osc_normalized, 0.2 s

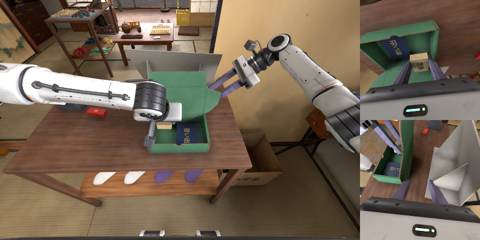R 616 -137 892, 0 70 -71, 100 0 0, 60. L 495 60 855, 50 -1 -87, 1 100 0, 54. Base. Head 0 50. Camera 147 0 1275, 64 0 -77, 0 -100 0

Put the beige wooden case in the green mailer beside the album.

[0.000, 0.000, 0.000, 0.000, 0.000, 0.000, 0.06, 0.013, 0.005, -0.163, 0.000, 0.001, 0.019, 0.24, 0.000, 0.000, 0.000, 0.000, 0.000]
